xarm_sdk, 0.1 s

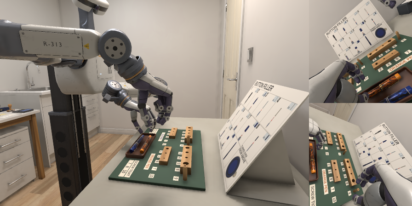R 459 -360 980, 0 1 -100, 71 70 1, 25, tips 15 27 125, 23 66 125, 6 66 125, -10 40 66, -22 39 59. L 370 -142 875, 26 -3 -97, -97 -2 -26, 30, tips 15 -24 124, 24 -69 125, 6 -69 125, -10 -40 62, -22 -39 56. Base. Camera 570 -825 1121, -22 96 -18, 97 22 -3
right.set_servo_cartesian([459.4, -360.4, 980.5, 179.6, -0.1, 134.6])
right.set_gripper_position(218)
right.move_thumb(14.8, 26.8, 124.5)
right.move_index(23.1, 66.4, 125.5)
right.move_middle(6.0, 66.5, 125.0)
right.move_ring(-10.3, 40.4, 65.5)
right.move_little(-21.8, 39.4, 59.2)
left.set_servo_cartesian([369.8, -141.5, 875.2, -165.0, -2.2, -89.1])
left.set_gripper_position(268)
left.move_thumb(15.0, -23.9, 124.1)
left.move_index(24.0, -69.4, 125.2)
left.move_middle(6.4, -69.0, 125.4)
left.move_ring(-10.0, -40.4, 61.6)
left.move_little(-21.6, -39.1, 55.7)
base.move(0.0, 0.0, 0.0)

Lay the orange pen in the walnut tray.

right.set_servo_cartesian([459.7, -360.2, 980.3, 179.7, -0.1, 134.6])
right.set_gripper_position(217)
right.move_thumb(15.1, 26.4, 124.5)
right.move_index(23.3, 66.8, 125.2)
right.move_middle(6.0, 66.4, 125.0)
right.move_ring(-10.3, 40.5, 65.1)
right.move_little(-21.5, 39.5, 59.4)
left.set_servo_cartesian([370.9, -117.6, 909.4, -165.0, -2.0, -89.0])
left.move_thumb(15.2, -23.4, 124.3)
left.move_index(23.6, -69.7, 125.2)
left.move_middle(6.4, -69.1, 125.4)
left.move_ring(-10.0, -40.4, 63.4)
left.move_little(-21.4, -39.2, 57.3)
base.move(0.0, -0.2, 0.0)
